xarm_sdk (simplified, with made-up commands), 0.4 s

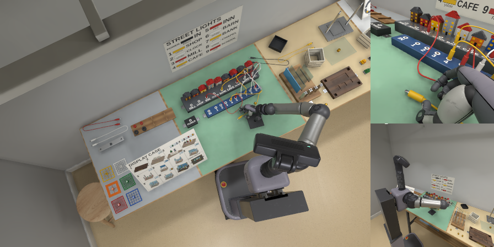R 444 -43 18, -26 53 -81, 90 43 0, 10, tips 15 23 90, 14 56 91, 5 37 62, -9 33 55. Base. Camera -15 272 1687, 28 3 -96, -20 -98 -9
arm.set_servo_cartesian([443.6, -42.6, 17.8, -179.7, -36.3, 115.2])
arm.set_gripper_position(109)
arm.move_thumb(14.6, 23.4, 90.4)
arm.move_index(14.4, 55.9, 91.3)
arm.move_middle(5.5, 36.7, 62.2)
arm.move_ring(-8.6, 33.4, 55.3)
base.move(0.0, 0.0, 0.0)

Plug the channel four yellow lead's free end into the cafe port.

arm.set_servo_cartesian([438.6, -29.0, -2.7, -180.2, -36.1, 115.6])
arm.set_gripper_position(113)
arm.move_thumb(14.7, 23.3, 90.4)
arm.move_index(13.9, 55.8, 91.2)
arm.move_middle(5.5, 36.6, 61.8)
arm.move_ring(-8.6, 33.4, 55.4)
